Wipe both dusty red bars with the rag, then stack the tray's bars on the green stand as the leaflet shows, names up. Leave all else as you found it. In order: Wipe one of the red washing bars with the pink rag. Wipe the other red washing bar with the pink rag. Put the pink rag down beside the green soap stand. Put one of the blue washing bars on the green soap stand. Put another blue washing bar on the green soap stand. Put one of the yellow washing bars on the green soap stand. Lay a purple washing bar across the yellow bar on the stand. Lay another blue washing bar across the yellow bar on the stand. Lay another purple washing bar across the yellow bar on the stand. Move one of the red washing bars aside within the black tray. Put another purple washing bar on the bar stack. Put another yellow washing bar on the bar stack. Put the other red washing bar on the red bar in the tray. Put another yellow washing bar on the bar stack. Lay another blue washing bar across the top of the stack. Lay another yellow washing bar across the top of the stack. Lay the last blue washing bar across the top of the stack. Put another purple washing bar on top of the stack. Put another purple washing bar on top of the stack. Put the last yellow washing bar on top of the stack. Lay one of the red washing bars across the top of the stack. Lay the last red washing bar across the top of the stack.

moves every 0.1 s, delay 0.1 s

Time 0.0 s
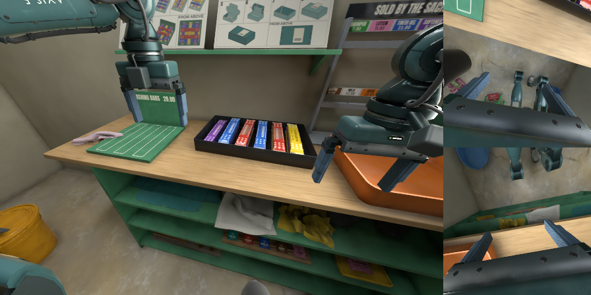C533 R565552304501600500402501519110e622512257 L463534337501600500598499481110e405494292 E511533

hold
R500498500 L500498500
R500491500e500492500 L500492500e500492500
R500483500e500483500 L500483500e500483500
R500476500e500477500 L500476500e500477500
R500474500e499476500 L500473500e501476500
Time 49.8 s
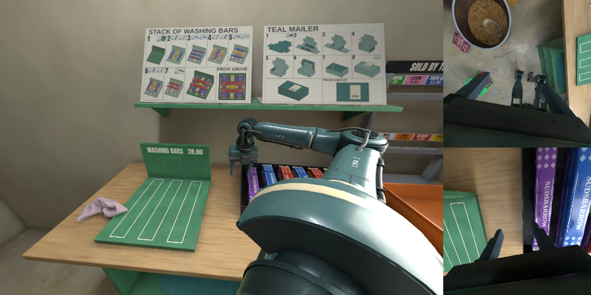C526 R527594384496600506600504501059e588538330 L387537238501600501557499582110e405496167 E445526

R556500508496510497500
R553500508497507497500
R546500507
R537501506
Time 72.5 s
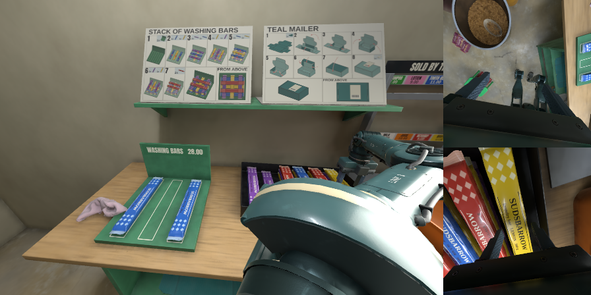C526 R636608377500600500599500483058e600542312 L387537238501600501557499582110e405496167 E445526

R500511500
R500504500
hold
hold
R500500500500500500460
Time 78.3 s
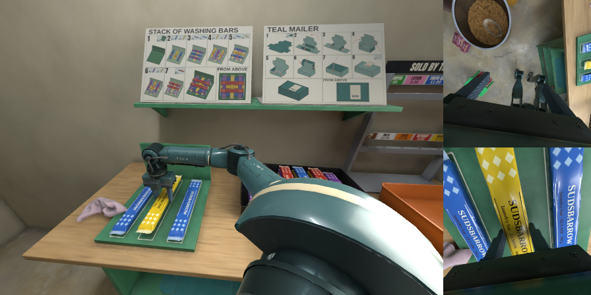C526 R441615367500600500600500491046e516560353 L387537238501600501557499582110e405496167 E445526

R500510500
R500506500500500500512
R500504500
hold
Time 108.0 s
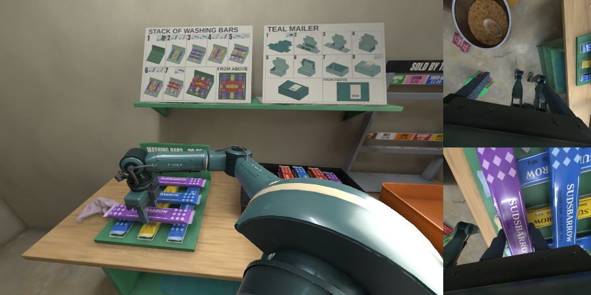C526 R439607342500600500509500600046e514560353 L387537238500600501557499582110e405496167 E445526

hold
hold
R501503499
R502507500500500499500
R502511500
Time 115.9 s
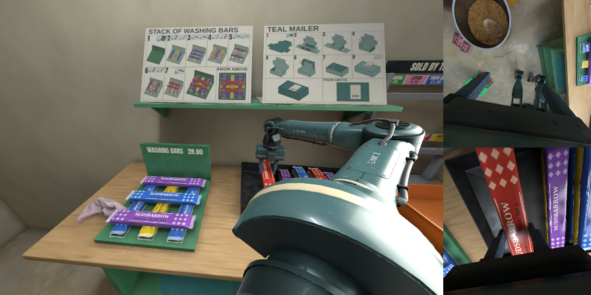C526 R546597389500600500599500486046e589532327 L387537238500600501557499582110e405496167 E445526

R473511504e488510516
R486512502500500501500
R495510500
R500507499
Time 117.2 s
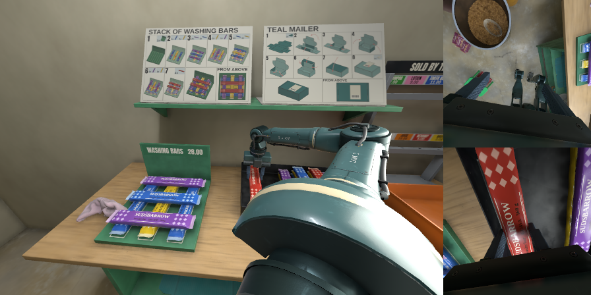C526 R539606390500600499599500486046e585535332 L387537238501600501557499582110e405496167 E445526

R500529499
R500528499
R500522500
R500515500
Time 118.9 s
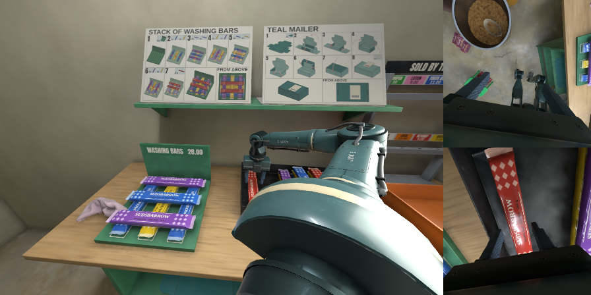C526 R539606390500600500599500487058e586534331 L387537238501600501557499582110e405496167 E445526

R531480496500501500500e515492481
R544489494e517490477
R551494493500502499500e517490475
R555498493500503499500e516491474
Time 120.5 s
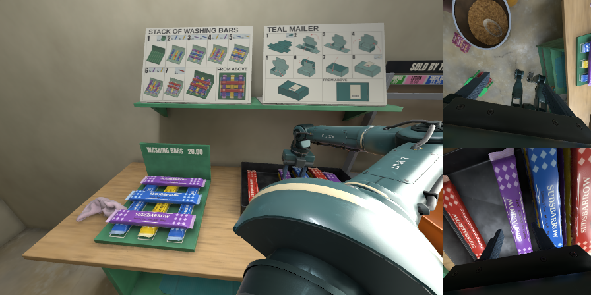C526 R579601384500600501599500483058e598528313 L387537238501600501557499582110e405496167 E445526

R501516500499501500500
R501527500
R500534500e498510508
R500531499
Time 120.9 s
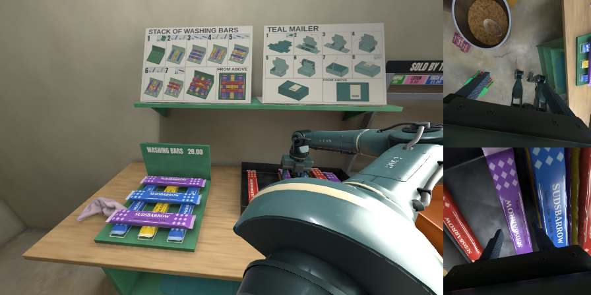C526 R579611384500600499598500482058e597531315 L387537238501600501557499582110e405496167 E445526

R500523499
R501512500
R500504500
hold
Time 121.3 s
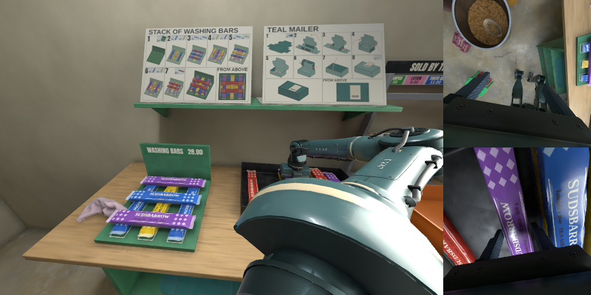C526 R579617384500600500598500482058e596532317 L387537238501600501557499582110e405496167 E445526

hold
R500500500500500500460
R500500500500500500460
R500500500500500500460
R500500500500500500460
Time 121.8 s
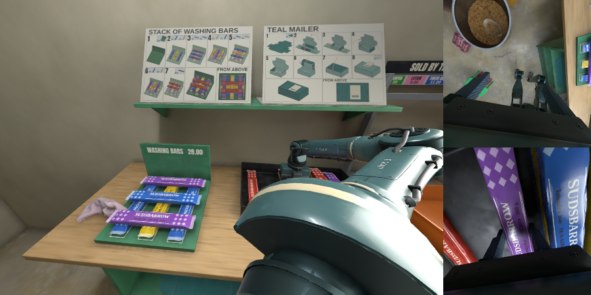C526 R579617384500600500598500482047e596532317 L387537238501600501557499582110e405496167 E445526

R500499500500500500490
R500494500500500500490
R500486500500500500490
R500472500
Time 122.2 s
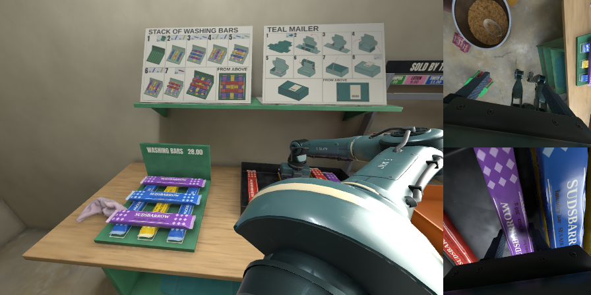C526 R579615384500600500598500482046e596532316 L387537238500600501557499582110e405496167 E445526

R498462500
R491460498e503494492
R480465495
R466476491
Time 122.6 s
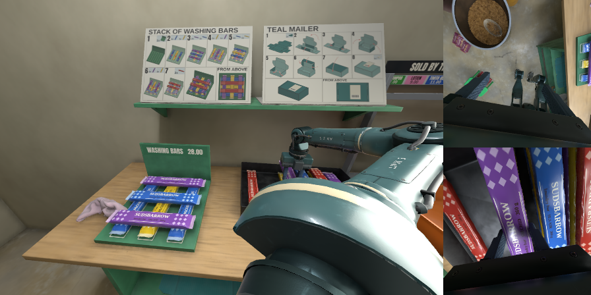C526 R576600383500600500598500482046e598528313 L387537238500600501557499582110e405496167 E445526

R454485487
R446493485500499500500
R445497484e494502512
R445499484499499501500e492505516
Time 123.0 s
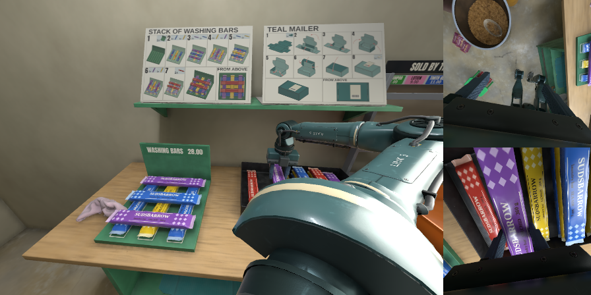C526 R555596377501600500598499482046e596527315 L387537238500600501557499582110e405496167 E445526

R445499485500498501500e489506520
R445499485e487509523
R445499484
R445499484499499501500
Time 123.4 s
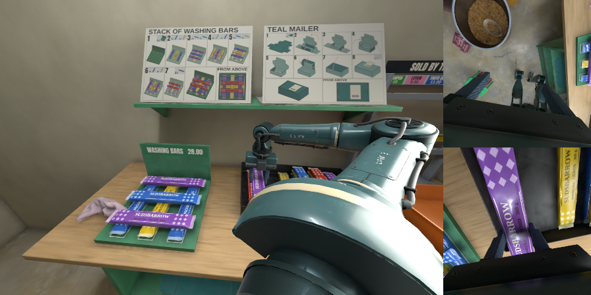C526 R532596371501600500599499484046e591530325 L387537238500600501557499582110e405496167 E445526

R446499485499498501500
R445499487
R444499487500499500500
R444499489500499500500
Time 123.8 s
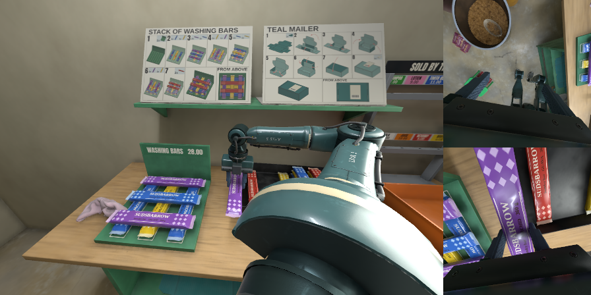C526 R510596366501600500599499486046e579538338 L387537238500600501557499582110e405496167 E445526

R444499491500498500500
R444499495
R443499497500499501500
R444499500500499501500
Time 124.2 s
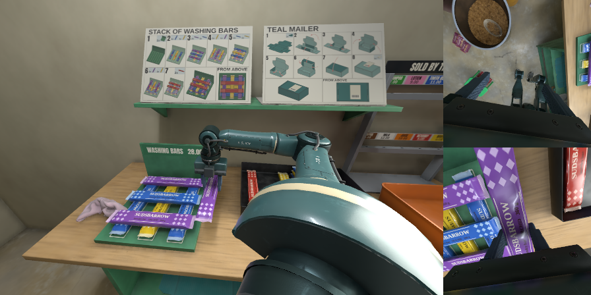C526 R486596363501600500599499487046e560549350 L387537238500600501557499582110e405496167 E445526

R444499501e445517516
R444499504501498500500e443511512
R444499506
R445500507
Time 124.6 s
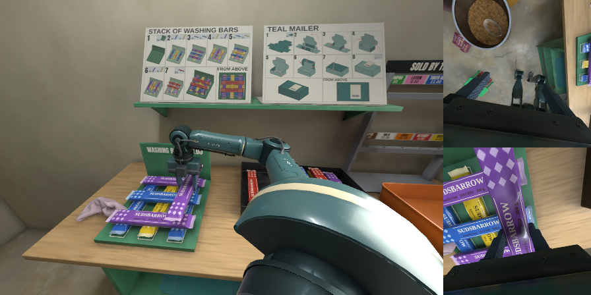C526 R463596364501600500599499489046e536554355 L387537238500600501557499582110e405496167 E445526

R449501507500499501500
R456503507
R465506506
R478509504
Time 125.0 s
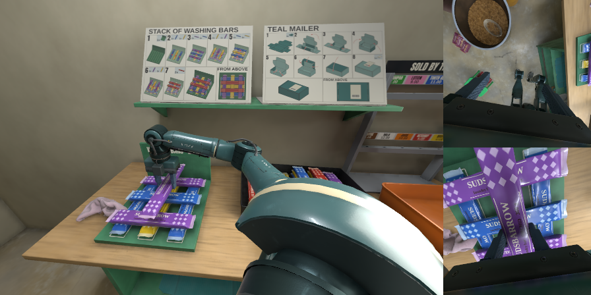C526 R444597367501600500600499490046e517556354 L387537238500600501557499582110e405496167 E445526

R490511502
R498509501
R500505500
hold
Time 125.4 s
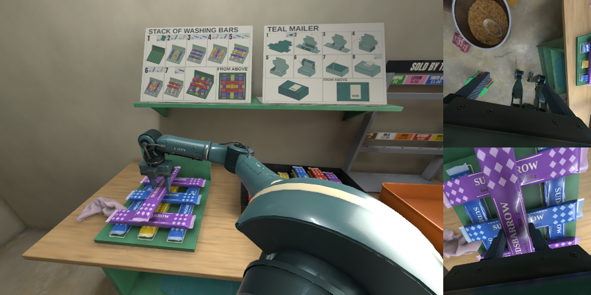C526 R441601367500600500600500490046e515558353 L387537238500600501557499582110e405496167 E445526

hold
hold
R501504499
R501509497
R500513497
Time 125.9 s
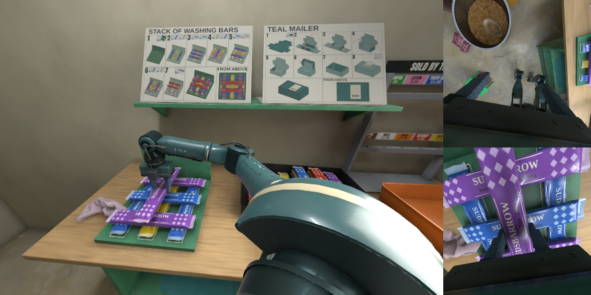C526 R442604367500600500600500490046e515559353 L387537238501600501557499582110e405496167 E445526

R500513499
R500510499
R500506500500500500512
R500503500
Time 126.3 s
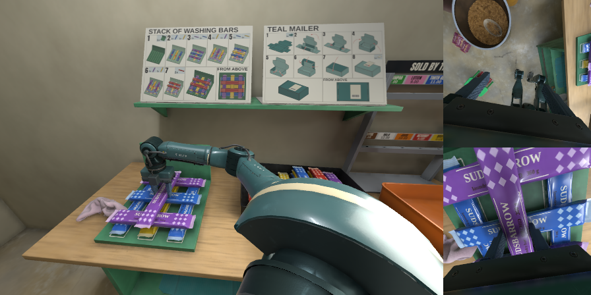C526 R441607367500600500600500490049e515560353 L387537238500600501557499582110e405496167 E445526

hold
hold
R501500500
R500495500
R501487500
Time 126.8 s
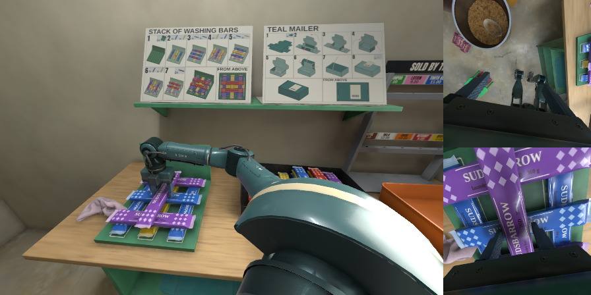C526 R442607367500600500600500490058e515560353 L387537238501600501557499582110e405496167 E445526

R504476499
R511469497
R525474493
R539484491
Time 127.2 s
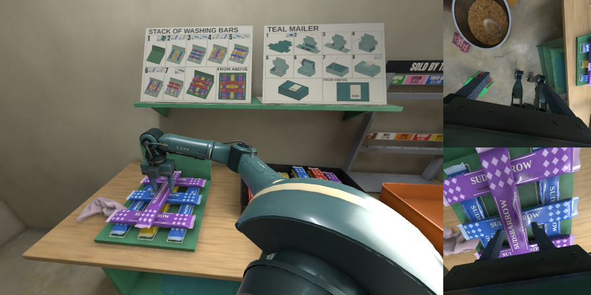C526 R447597365500600500600500490058e520556355 L387537238501600501557499582110e405496167 E445526

R551494491
R556497494500501500500
R558500501
R558501507499501499500
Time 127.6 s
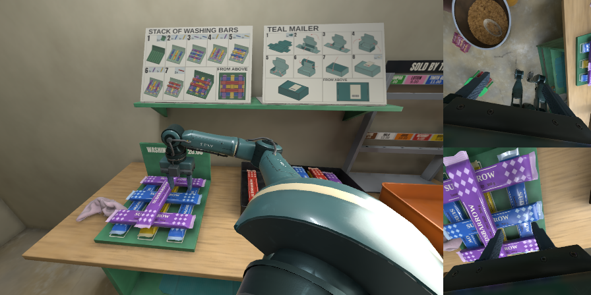C526 R468595363500600501599500489058e542554355 L387537238501600501557499582110e405496167 E445526

R558502510499501499500
R558502511
R557502511500501500500
R557503511
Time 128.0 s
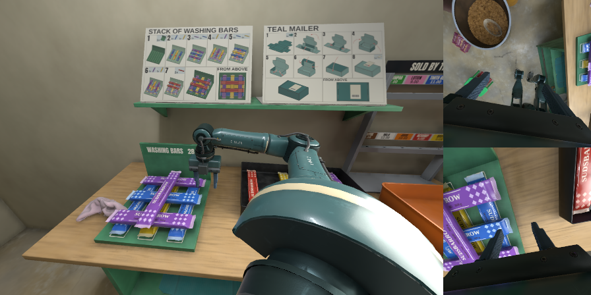C526 R492596368500600500599500488058e565546348 L387537238501600501557499582110e405496167 E445526

R557503511500502499500
R557502511
R557502511500501500500
R557503511500501500500e530479469
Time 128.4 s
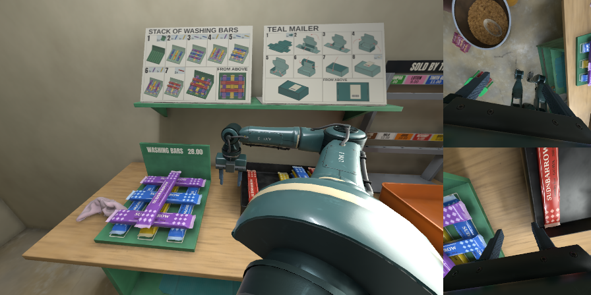C526 R516597372500600500599500486058e582535335 L387537238501600501557499582110e405496167 E445526

R557503512e526484470
R557502512500501500500
R558502512500502499500
R557502511
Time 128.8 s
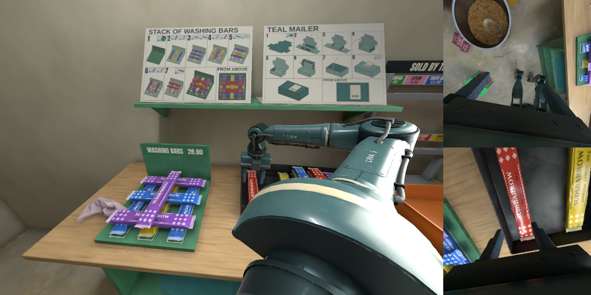C526 R540598377500600500599500484058e591529323 L387537238501600501557499582110e405496167 E445526

R557503511500501499500
R557503511
R556503511500501500500e509499484
R553504511e507503489
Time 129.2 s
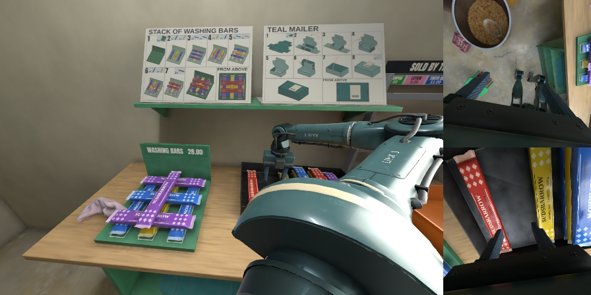C526 R563599381500600500599500483058e596526315 L387537238501600501557499582110e405496167 E445526

R545507509500501499500e505505493
R536509507e502502497
R522512504e501503499
R511513502
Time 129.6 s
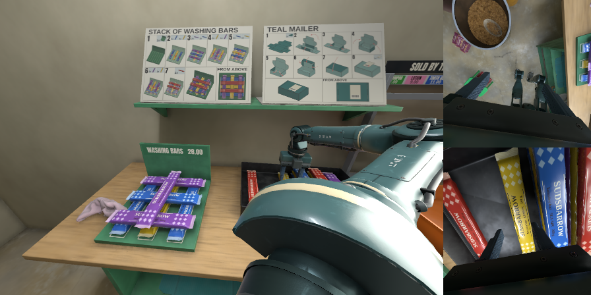C526 R579603384500600500598500482058e597527314 L387537238501600501557499582110e405496167 E445526

R503510501
R501506501
R500503500
R500502500
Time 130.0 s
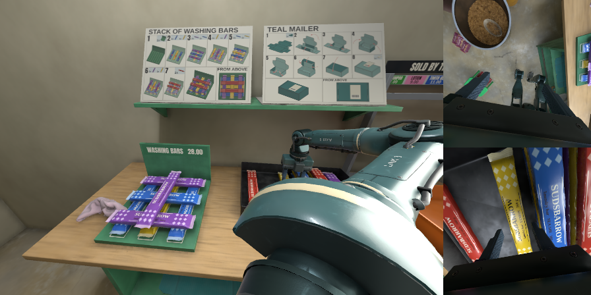C526 R580606384500600500598500482058e597528314 L387537238501600501557499582110e405496167 E445526

hold
hold
hold
R499507500
R499515500
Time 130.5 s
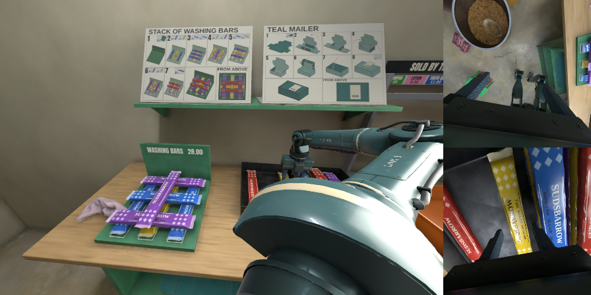C526 R579607384500600500598500482058e597528315 L387537238501600501557499582110e405496167 E445526

R499526499
R499532499
R500530500
R500523500
